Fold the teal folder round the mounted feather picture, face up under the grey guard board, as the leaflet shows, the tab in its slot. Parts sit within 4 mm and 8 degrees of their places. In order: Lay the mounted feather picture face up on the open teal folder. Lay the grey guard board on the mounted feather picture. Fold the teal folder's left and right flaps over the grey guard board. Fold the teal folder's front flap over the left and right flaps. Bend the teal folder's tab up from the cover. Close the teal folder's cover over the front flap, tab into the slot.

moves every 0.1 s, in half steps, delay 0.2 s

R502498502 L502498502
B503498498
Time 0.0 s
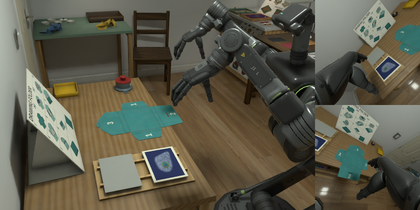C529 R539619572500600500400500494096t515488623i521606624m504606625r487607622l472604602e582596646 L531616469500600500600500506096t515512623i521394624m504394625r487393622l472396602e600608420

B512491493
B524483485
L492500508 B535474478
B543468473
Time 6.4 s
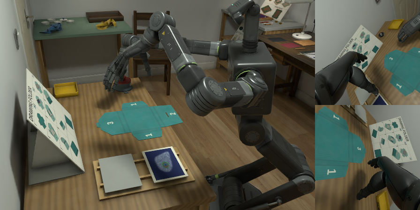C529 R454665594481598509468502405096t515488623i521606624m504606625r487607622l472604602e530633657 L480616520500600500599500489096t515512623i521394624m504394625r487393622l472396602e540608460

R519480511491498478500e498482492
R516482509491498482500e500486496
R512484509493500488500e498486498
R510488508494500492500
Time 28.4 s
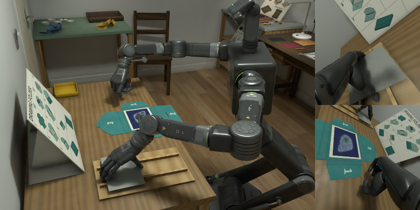C529 R460681597500600500470500405017t517524606i517569608m506544574r490540566l478539560e531640658 L472688463497600502595502532096t515525616i521384619m504385621r487385617l472393600e569633439

Lt499496501i500506503m500503502l500501500
Lt500494503l500502501
hold
Lt499498501
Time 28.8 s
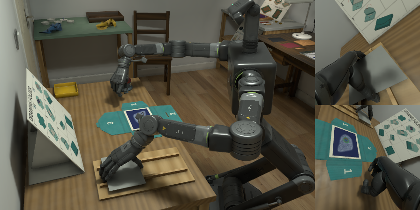C529 R460681597500600500470500405017t517524606i517569608m506544574r490540566l478539560e531640658 L472689463497600502595502532096t515525615i521384618m504383618r487385617l472393600e569633439

Lt498499500
L502494502r501503501
L502488502
L502476502
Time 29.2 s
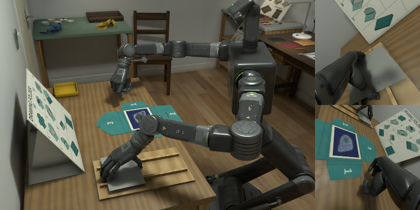C529 R460681597500600500470500405017t517524606i517569608m506544574r490540566l478539560e531640658 L472689463497600502595502532096t516523617i521383618m504384620r487384617l473397603e569633439

L502464502
L502462502
L502476502
L502488502
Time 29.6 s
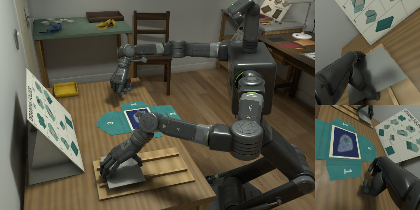C529 R460681597500600500470500405017t517524606i517569608m506544574r490540566l478539560e531640658 L472684463497600502595502532096t516523617i521384619m504384620r488384617l473397603e570632439

hold
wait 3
Lt497499500m500503501r500502501
hold
hold
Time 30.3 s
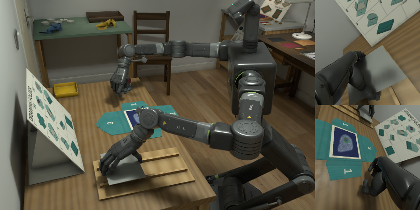C529 R460681597500600500470500405017t517524606i517569608m506544574r490540566l478539560e531640658 L472682464498600502595502532096t516523617i521384619m504384620r488384617l473397603e570632439

hold
L503488516
L506478534
L509474558500502500500t500499500r500503501e482490505
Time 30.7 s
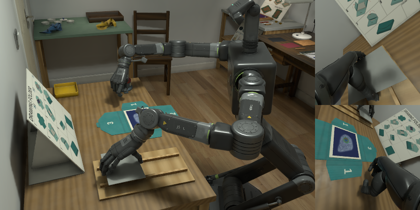C529 R460681597500600500470500405017t517524606i517569608m506544574r490540566l478539560e531640658 L472682464498600502595502532096t514523616i521384619m504385620r488384617l473397603e569632439

L511478572
L512484588
L515488597
L515490613
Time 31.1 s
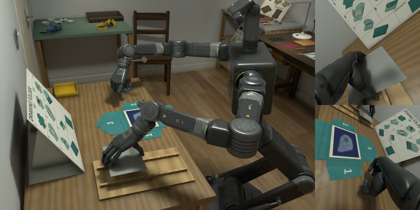C529 R460681597500600500470500405017t517524606i517569608m506544574r490540566l478539560e531640658 L473679474498600502595502531096t515524616i521384619m504385621r487385617l473397603e566631440

L516490621
L516492619e434494533
L517494613
L518494615
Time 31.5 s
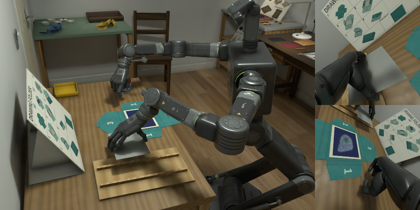C529 R460681597500600500470500405017t517524606i517569608m506544574r490540566l478539560e531640658 L476677495498600502595502531096t515524616i521384619m504385621r487385617l473396603e554631445

L518498623500502498500
L518500629e413498570
L518502629e414496580
L516502619e422498584
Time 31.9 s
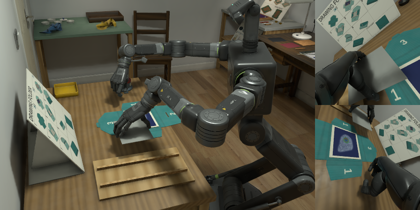C529 R460681597500600500470500405017t517524606i517569608m506544574r490540566l478539560e531640658 L479677518498600502595501531096t515524616i521384619m504385621r487385617l473396603e539631456

L515504611e430502585
L515506603e440504583
L515510601e446506585
L513514594e454510582
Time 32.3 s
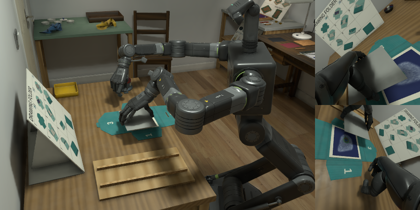C529 R460681597500600500470500405017t517524606i517569608m506544574r490540566l478539560e531640658 L482678540498600502595501531096t515524616i521384619m504385621r487385617l473396602e526630472

L512518578t498498501i500504502r500501500e465512570
L511520554
L505516530
L505510512
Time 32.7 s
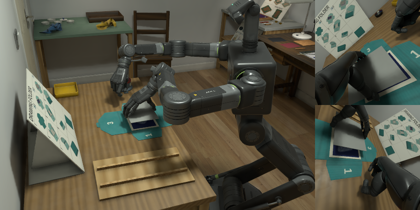C529 R460681597500600500470500405017t517524606i517569608m506544574r490540566l478539560e531639658 L484681557498600502595501531096t515523616i521384619m504385621r487384617l473396602e519632486

hold
L502498500
hold
hold
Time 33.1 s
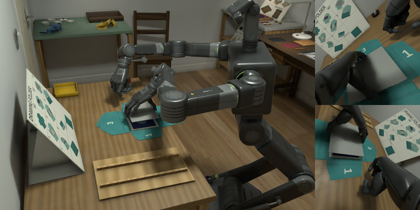C529 R460681597500600500470500405017t517524606i517569608m506544574r490540566l478539560e531639658 L484683559498600502595501531096t515523617i521384619m504385621r487384617l473396602e518633487

hold
hold
L502498498
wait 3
L500516500
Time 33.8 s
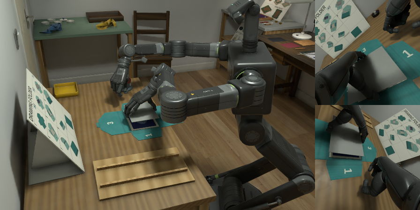C529 R460681597500600500470500405017t517524606i517569608m506544574r490540566l478539560e531639658 L484683559498600502595501530096t515523617i521384619m504385621r487384617l472395602e518633487

L498532500t500499500
L500536500
L500524502t497499500i500504501m500502500
L502512502t499499500i500501500m500501500r500501500l500499500
L502504500t499500500i500499500m500499500r500499500
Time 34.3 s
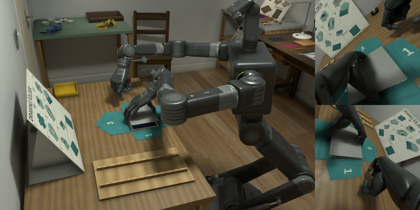C529 R460681597500600500470500405017t517524606i517569608m506544574r490540566l478539560e531639658 L484689559498600502595501530096t516523616i521384619m504385621r487384617l472395602e518637487

Lt500501499i500498499m500499499r500498499l500499499
Lt499502499i500498499m500498499r500498498l500498499
Lt497503498i500498498m500498498r500497498l500497498
Lt500505497i500495496m500495496r500495496l500494496
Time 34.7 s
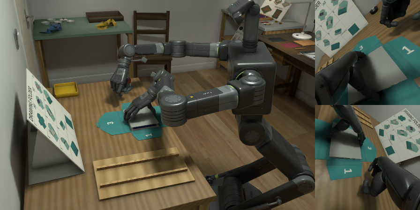C529 R460681597500600500470500405017t517524606i517569608m506544574r490540566l478539560e531639658 L484690559498600502595501530096t515524616i521382618m504383620r487383616l472395601e518637487

Lt501502499r500496497l500492494
Li500498498r500498498
Li500501500l500495496
L502494500t500503498i500499498m500497498r500497498l499495496
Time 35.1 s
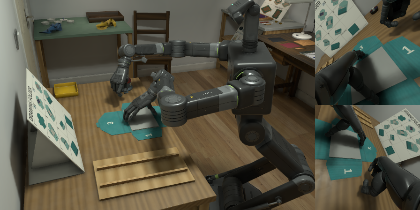C529 R460681597500600500470500405017t517524606i517569608m506544574r490540566l478539560e531639658 L484690559498600502595501530096t514528613i521377614m504379616r487378612l472387596e518637487

L502482500t500504497i500497497m500497497r500496497l499495496
L502466500l499495496
L502446500l499496496e498468500
L502436502
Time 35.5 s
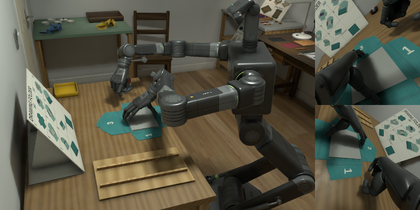C529 R460681597500600500470500405017t517524606i517569608m506544574r490540566l478539560e531639658 L484688559498600502595501531096t515531612i522376612m504376613r487375610l471382591e518636487

L502450502
hold
L502494500
hold
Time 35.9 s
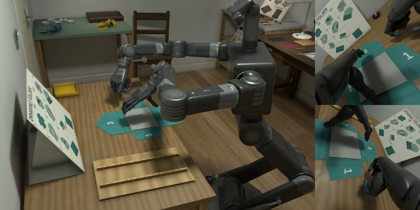C529 R460681597500600500470500405017t517524606i517569608m506544574r490540566l478539560e531640658 L484679559498600502595501531096t515532611i522375611m504375613r487374609l471379588e518631487

hold
Li499501501m500501500
Lt500496504i497505505m499512504r500509504l500501501
Lt503490507i496512509m500556497r500541507l501521514
Lt498483510i495514509m501572477r501577483l505557514
Lt500485508i496515508m503561462r502572460l508577486
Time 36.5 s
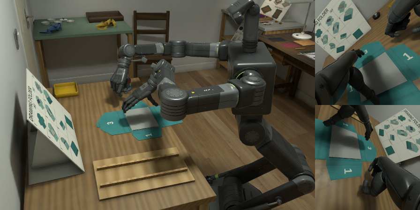C529 R460681597500600500470500405017t517524606i517569608m506544574r490540566l478539560e531640658 L484679559498600502595501531096t515530613i520377614m504383615r487379611l471380589e518631487

Lt502490505m501529466r499542455l506558458
Lm501509482r500512472
Lt500498501m501503492
Lr501500495
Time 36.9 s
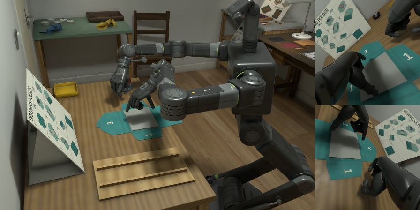C529 R460681597500600500470500405017t517524606i517569608m506544574r490540566l478539560e531640658 L484679559498600502595501531074t516513623i515393623m506455579r489459574l478461572e518631487

R502500500500502500500 L502496492500504502500t498489502i500505502m500500499l501500498
R502502500500506502500 L501494476498508502500t499484501i500510502l501500498
R502504500500510502500 L502494460498512500500t499488501i500511502
R502506498500512502500 L502496454498514500500t500492498i500512497
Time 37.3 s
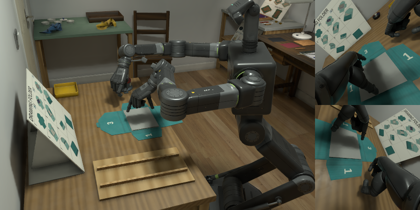C529 R459681597500600500469500405017t517524606i517569608m506544574r490540566l478539560e531640659 L484679558498600502596501529065t515507624i515397625m506457574r490460566l478461561e519631485

R502506498500512502500 L504496454498514500500t500492492i500510493
R502506498500512502500 L502498454498514500500t501488484i500510488
R500506498500512502500 L502500456498514500500t501490485i501511485
R500506500500512502500 L502502454498514500500t501492489i501510489e534496450
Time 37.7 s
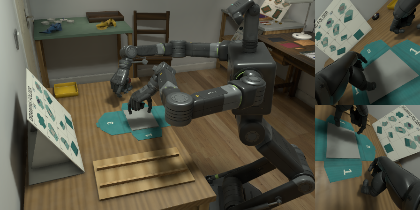C529 R459683597499600500462499407017t517524606i517569608m506544574r490540566l478539560e532641661 L484678550498600501598502521042t515492620i515414621m506456575r490460566l479461560e524631475

R502506500500512502500 L504502454498514502500t501490496i502510494
R502504500500512502500 L504500454498514502500t500494498i499498501m500500499
R502506498498512502500 L504502456498514500500t500493499i500500499m500500497r500500497l500499498
R500506498498512502500 L502504454496514500500t500499499i500504499m501500500r499500500l501500500
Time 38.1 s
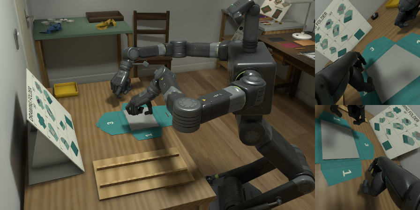C529 R459684596498600500455499411017t517524606i517569608m506544574r490540566l478539560e533641662 L484679541497600500599503511023t517479607i517427608m506456575r490460566l479461560e531630465

R500506500500512502500 L502504456498514500500m500500501r500500501l500500501
R502506500500512502500 L502506456498514500500t500501500
R502506500500512502500 L502506456498514500500r501500500l500499500
R502506500500512502500 L502508458498514502500t500497500i500502499m500500497r500500497l500500498
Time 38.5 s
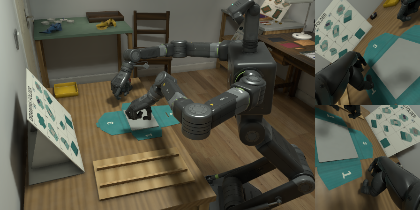C529 R459686596497600500448498415017t517524606i517569608m506544574r490540566l478539560e534641663 L484680532497600498600503502019t517477606i517430608m506456574r490460566l479461560e538631457

R500506500500512502500 L502510458498514502500t500501500i500501500m501500500r500500499l501500500
R500506500500512502500 L502514458498514500500t500498499i500503499m500500499l500500499
R502506500500512502500 L502516460498514500500t501500500i500499500m500500502r500500502l500500501
R502506500500512502500 L502520462498514500500
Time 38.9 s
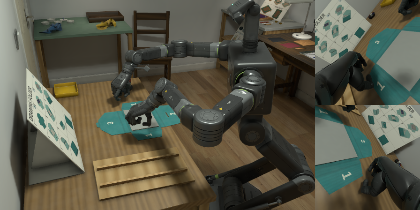C529 R459687596496600500441498419017t517524606i517569608m506544574r490540566l478539560e534642664 L484682524496600497600503492017t516476606i517431607m507456573r490460565l479461559e546632451

R502506500500510502500 L502526468498514502500m500500501
R500506500500510502500 L503532474496514500500i500499501
R500504502500510502500 L503528484498512500500
L502514494
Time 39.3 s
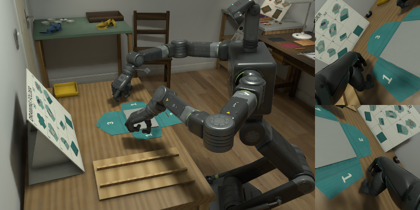C529 R458689595495600501435497424017t517524606i517569608m506544574r490540566l478539560e535642665 L484687516496600496598503483017t517475606i517431607m506456574r490460566l478461560e553634446

L502504500
R502498502
hold
hold
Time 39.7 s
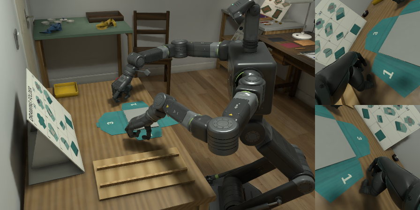C529 R458690595494600501433497426017t517524606i517569608m506544574r490540566l478539560e535642665 L484690515496600496598503479017t517475606i517430608m506456574r490460566l478461560e554634446

hold
hold
L502496504
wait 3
R502512500500500502500 L502510502498500502500
R504524500502500504500e500504500 L502522502496500502500e492502504
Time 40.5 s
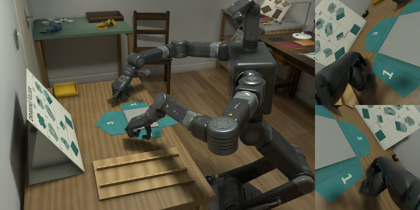C529 R458690595494600501433497426017t517524606i517569608m506544574r490540566l478539560e535642665 L484690515496600496598503479017t517475606i517430608m506456574r490460566l478461560e554634446

R504526500 L502526504
R502514498 L500516506498500500500
R504504494 L498506510
R507500488 L499498514
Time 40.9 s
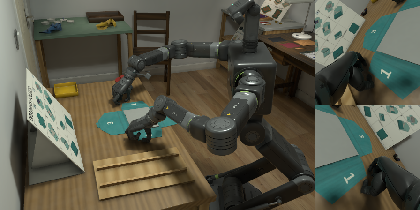C529 R458694595492600502433497426017t517524606i517569608m506544574r490540566l478539560e535643665 L484694515495600494598503479017t517475606i517430608m506456574r490460566l478461560e553635447

R508492490498500498500 L499492514502500500500t500500501
R506484492496500496500 L498482510504500500500
R504474492494500492500t501500500 L498474510508500500500
R506468490492500490500 L498468510512502497500
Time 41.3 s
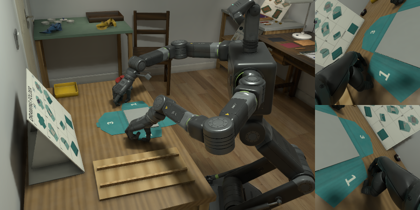C529 R459693594494600502432497426018t515524607i517569607m506544574r490540566l478539560e534643664 L483694517496600495598503479018t515476607i517430608m506456574r490460566l478461560e551635447

R505468488488498491500t503501499 L501468512516502499500t503499499
R507472486486498491500 L499470514518500501500
R507476486486498491500t505501499 L499474516518500501500t505498499
R507482488490500492500 L499482512514500497500t505498499
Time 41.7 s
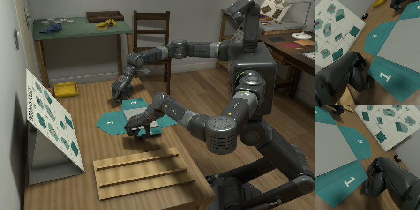C529 R459689592499600496433496426018t514524607i517569607m506544574r490540566l478539560e534642664 L483689518496600502598504478018t514477607i517430608m506456574r490460566l478461560e553634446

R500504508502500502500t506501500 L506502494496500498500t506498499
R493524526515502511500 L511522475480500501500
R495524528515502511500 L513522475480500503500
R499508516t499500500 Lt499500501
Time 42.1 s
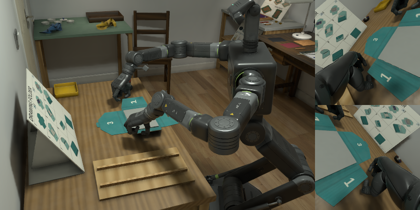C529 R459688593499600495433496426017t519524606i517569607m506544574r490540566l478539560e534642664 L483688517497600504598504478017t519475606i517430608m506456574r490460566l478461560e554634445

Rt497500500 Lt498501501
R502496502500500502500 L502498500
R500498502
Lt499500500
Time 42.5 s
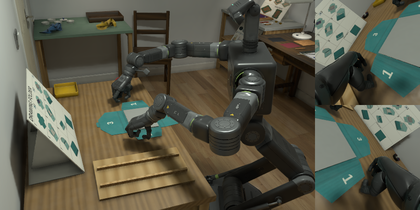C529 R459690595497600499432497426017t517525606i517569607m506544574r490540566l478539560e535642665 L484690515496600499597504478017t518476607i517430608m506456574r490460566l478461560e555634445

hold
R502500502 L502500502498498500500
R504512502504500504500 L502512504494498500500
R504524502506500508500 L502524506490500502500
R504526500506500508500 L500524506490500502500
